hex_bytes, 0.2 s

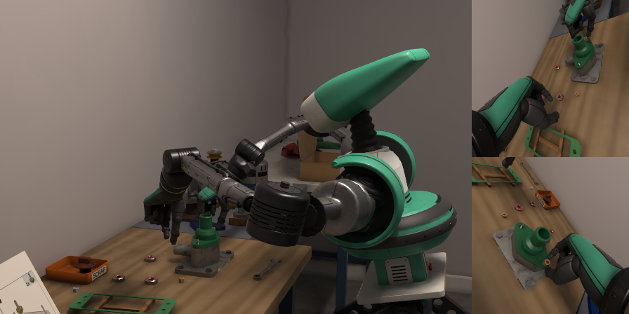R -57 488 1712, 1 100 -1, -99 1 -16, 7, tips 11 33 123, 15 65 126, 7 44 68, -10 40 60, -21 40 54. L -146 438 1459, -1 100 0, 46 0 -89, 15, tips 15 -26 124, 15 -68 126, 6 -44 74, -10 -40 66, -21 -39 59. Base. Camera 575, 0 17 99, 100 -1 0

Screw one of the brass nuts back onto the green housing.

8008008008007FC471F9080080E8007FD7F4802800800800800800800800800800800800800800800800D938008008008008008008008008008008008008008008008047FE7FE
